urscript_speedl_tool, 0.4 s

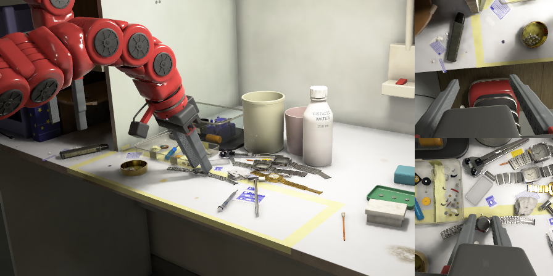R -33 369 927, 31 91 29, 67 0 -74, 24. L -290 286 982, 0 100 0, 76 0 -65, 80. Camera 391, -2 33 95, 100 5 0

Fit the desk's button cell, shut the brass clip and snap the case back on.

speedl(in_tool([0.001, 0.000, -0.005, 0.00, 0.00, 0.00]), a=5) # right
rq_move(159) # right
speedl(in_tool([0.000, 0.000, 0.000, 0.00, 0.00, 0.00]), a=5) # left
rq_move(0) # left
